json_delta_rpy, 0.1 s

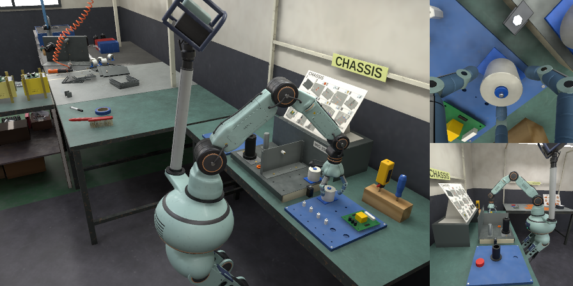R 495 -151 53, 0 0 -100, 98 22 0, 73, tips 0 -44 146, 39 23 146, -38 22 146. Base. Camera -565 -1111 961, 40 80 -45, 90 -45 0

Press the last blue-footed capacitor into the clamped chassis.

{"arm": {"position": {"x": 0.1, "y": 0.0, "z": -0.3}, "grip": 0.52}}
